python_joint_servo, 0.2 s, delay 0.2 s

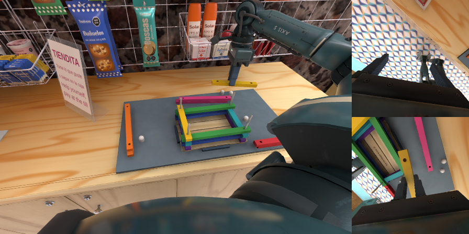R joints 83 81 -72 90 -85 105 -41, 392 -492 164, -10 9 -99, 77 -63 -13, 19. L joints -18 127 27 86 125 -96 13, 420 419 337, 0 0 -100, 0 -100 0, 110. Torso joints 398. Base. Head -34 46. Camera 97 -45 474, 58 -39 -71, -56 -83 0
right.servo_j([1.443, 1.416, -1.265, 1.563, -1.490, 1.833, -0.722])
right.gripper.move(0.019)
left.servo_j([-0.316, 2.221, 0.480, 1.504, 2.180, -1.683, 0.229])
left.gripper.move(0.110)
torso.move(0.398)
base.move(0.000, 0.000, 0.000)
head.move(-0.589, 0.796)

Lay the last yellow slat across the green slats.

right.servo_j([1.439, 1.559, -1.223, 1.759, -1.429, 1.789, -0.125])
right.gripper.move(0.000)
